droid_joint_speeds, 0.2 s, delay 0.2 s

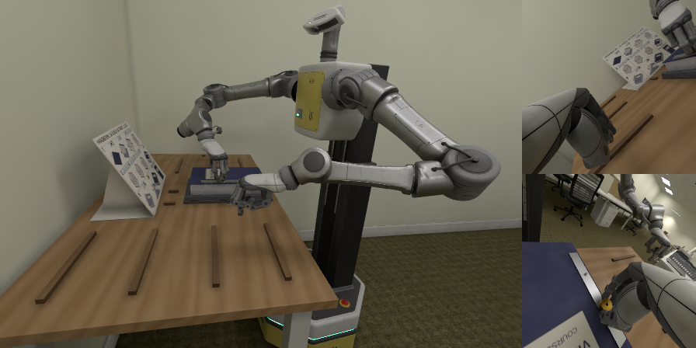R joints 72 39 -88 91 -65 49 115, 481 19 847, 0 -1 -100, -41 91 -1, 17, tips 16 34 134, 26 68 135, 6 65 135, -11 46 60. L joints -21 62 -10 134 22 -32 32, 468 364 864, 35 -13 -93, -87 33 -38, 0, tips 22 -47 87, 19 -52 134, 6 -47 80, -11 -43 72. Torso joints 708. Base. Camera 620 976 1180, -30 -90 -31, -95 29 6

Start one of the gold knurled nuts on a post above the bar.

[0.02, 0.02, -0.01, 0.04, -0.04, -0.04, 0.05, 0.81, 0.000, 0.000, 0.000, 0.001, 0.007, 0.003, -0.002, 0.007, 0.000, 0.000, 0.000, 0.000, -0.01, 0.00, 0.00, 0.00, 0.00, 0.00, 0.00, 1.00, 0.000, 0.000, 0.000, 0.000, 0.000, 0.000, 0.000, 0.000, 0.000, 0.000, 0.000, 0.000, 0.000, 0.000, 0.000, 0.00]
